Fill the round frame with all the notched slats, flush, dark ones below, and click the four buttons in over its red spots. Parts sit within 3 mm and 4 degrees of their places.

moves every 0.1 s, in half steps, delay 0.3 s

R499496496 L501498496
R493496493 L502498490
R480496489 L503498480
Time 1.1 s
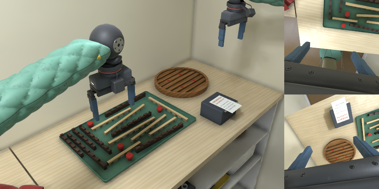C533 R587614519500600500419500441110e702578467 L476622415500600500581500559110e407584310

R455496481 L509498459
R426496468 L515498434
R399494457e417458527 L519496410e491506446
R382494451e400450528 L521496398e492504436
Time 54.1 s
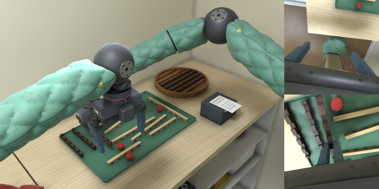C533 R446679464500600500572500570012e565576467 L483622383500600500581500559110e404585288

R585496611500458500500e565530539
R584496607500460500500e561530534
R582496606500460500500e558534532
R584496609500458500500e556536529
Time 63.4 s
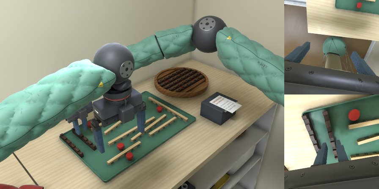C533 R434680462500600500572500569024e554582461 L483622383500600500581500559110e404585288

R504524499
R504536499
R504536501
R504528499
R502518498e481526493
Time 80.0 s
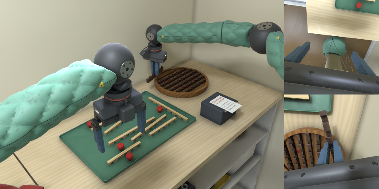C533 R515674571500600500418500557012e612600490 L483622383500600500581500559110e404585287

R536522540502516500500
R518526517
R504516501
hold
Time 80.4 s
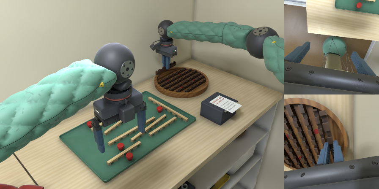C533 R527677587500600499429500571012e610604490 L483622383500600500581500559110e404585287

hold
hold
R503500494
R501504494
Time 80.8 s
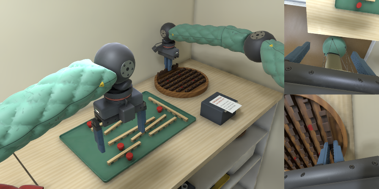C533 R529681589500600500432500573012e609607490 L483622383500600500581500559110e404585287

R501508494
R499508496
R501506496
R501504496
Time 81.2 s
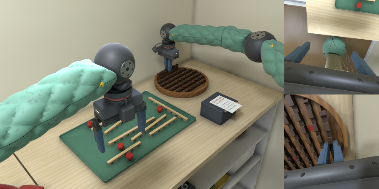C533 R529682589500600500432500573012e609608490 L483622383500600500581500559110e404585287

R503506496
R503506496
R503508496
R503508496
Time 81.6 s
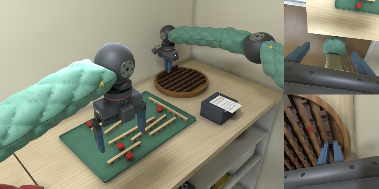C533 R529684589500600500432500573012e609608490 L483622383500600500581500559110e404585287

R503510496
R503510496
R503508496
R503496496
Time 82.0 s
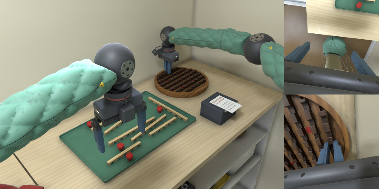C533 R529686589499600500432500573012e609610490 L483622383500600500581500559110e404585287

hold
hold
hold
hold
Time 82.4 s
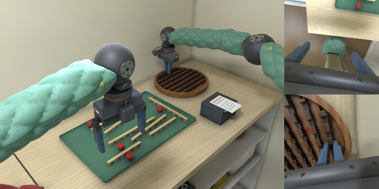C533 R529686589499600500432500573012e608610490 L483622383500600500581500559110e404585287

hold
R503486496
R503476496
R502470498
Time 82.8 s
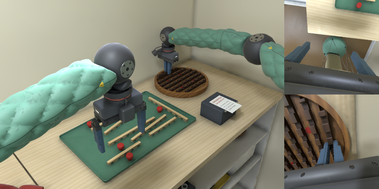C533 R529686589499600500432500573012e609610490 L483622383500600500581500559110e404585287

R502474498
R503482496500498498500
hold
R503496496500500500500
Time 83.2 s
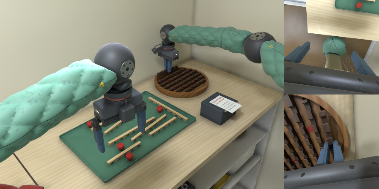C533 R529682589500600500432500573011e609608490 L483622383500600500581500559110e404585287

hold
hold
R503494496505500495500
R502490498509500491500
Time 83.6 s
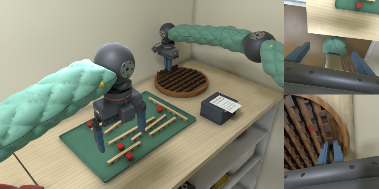C533 R529681589500600500431500573011e609607490 L483622383500600500581500559110e404585287

R503494496509500491500
R503500496505500493500
R502500498503500496500
R500498498
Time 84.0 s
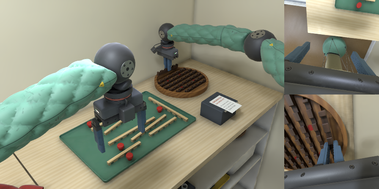C533 R529680589504600504431500573011e609606490 L483622383500600500581500559110e404585287

hold
hold
hold
hold
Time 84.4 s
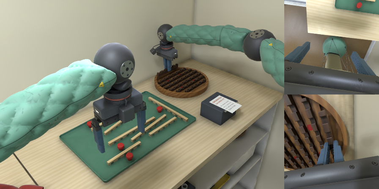C533 R529681589506600505431500573011e608606490 L483622383500600500581500559110e404585287

R501496496
R501496494
R501496494
hold
hold
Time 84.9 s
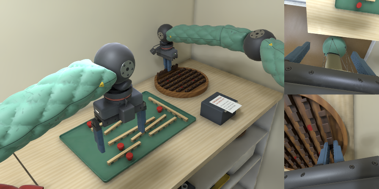C533 R529681589506600505431500573011e608605490 L483622383500600500581500559110e404585287

R502498498
R504502499502502498500
R505506497
R503506496
R503506496
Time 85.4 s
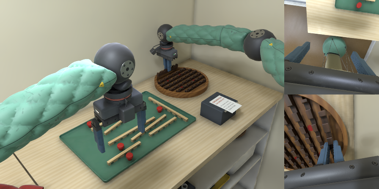C533 R529681589506600505431500573011e608605490 L483622383500600500581500559110e404585287

R502506498
R503508496
R503508496
R503508496
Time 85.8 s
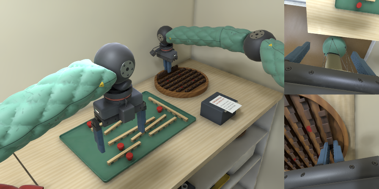C533 R529683589507600506432500573011e608606490 L483622383500600500581500559110e404585287

R503508496
R503510496
R503496496500500500500
hold
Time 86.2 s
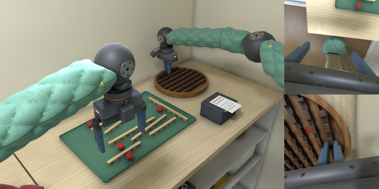C533 R529685589506600506432500573012e608607490 L483622383500600500581500559110e404585287

hold
hold
hold
hold
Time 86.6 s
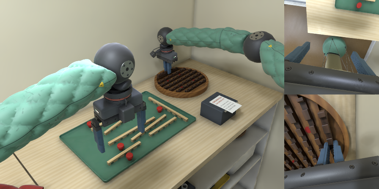C533 R529685589506600506432500573012e608607490 L483622383500600500581500559110e404585287

R502488498
R502482498
R502476498500500498500
R505478497
R503484496
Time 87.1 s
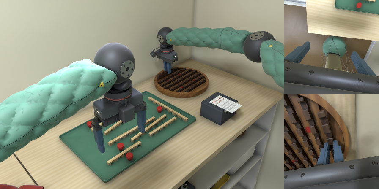C533 R529684589506600506432500573012e608607490 L483622383500600500581500559110e404585287

hold
hold
hold
R502492498505498497500
